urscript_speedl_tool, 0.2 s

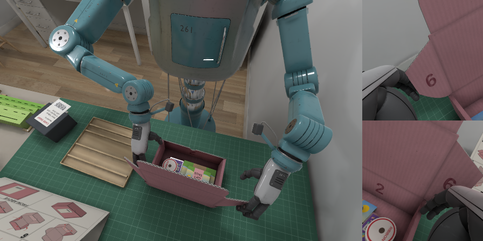R -89 542 189, 27 96 -10, -37 1 -93, 82, tips 16 -4 124, 21 93 125, 4 94 125. L 179 496 66, -30 95 -1, 29 10 95, 72, tips 15 -4 124, 20 -91 125, 4 -90 125. Base. Camera 630, 1 86 52, 100 -1 0

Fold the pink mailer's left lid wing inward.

speedl(in_tool([0.000, 0.000, 0.000, 0.00, 0.00, 0.00]), a=5) # right
rq_move(46) # right
set_thumb([-0.002, 0.009, 0.002]) # right
set_index([0.000, 0.000, 0.000]) # right
set_middle([0.000, 0.000, 0.000]) # right
speedl(in_tool([0.082, 0.145, 0.051, 0.38, -0.14, 0.43]), a=5) # left
rq_move(65) # left
set_thumb([0.000, 0.000, 0.000]) # left
set_index([0.000, 0.000, 0.000]) # left
set_middle([0.000, 0.000, 0.000]) # left
set_base([0.000, 0.000, 0.00])
